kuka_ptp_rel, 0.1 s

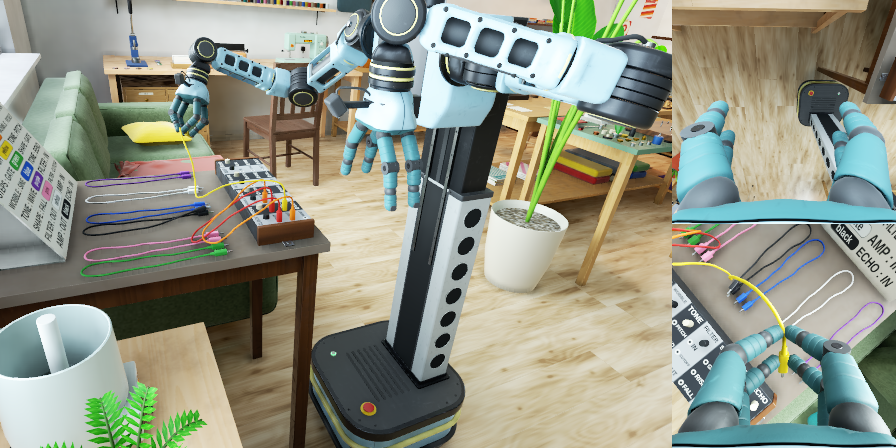R joints 20 43 3 89 66 -91 42, 531 -373 169, 34 38 -86, 77 -64 1, 0, tips 19 -7 131, 19 8 131, -19 10 130, -19 -12 130. L joints 90 88 -77 123 -83 101 -55, 368 361 291, 0 0 -100, 0 -100 0, 112, tips 19 66 131, 19 -66 131, -19 -66 131, -19 66 131. Torso joints 758. Base. Camera 699 867 525, -42 -79 -46, -90 43 8

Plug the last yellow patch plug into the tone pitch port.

R: PTP_REL {A1 -5.95, A2 -3.14, A3 4.34, A4 6.38, A5 -1.65, A6 4.11, A7 4.23}
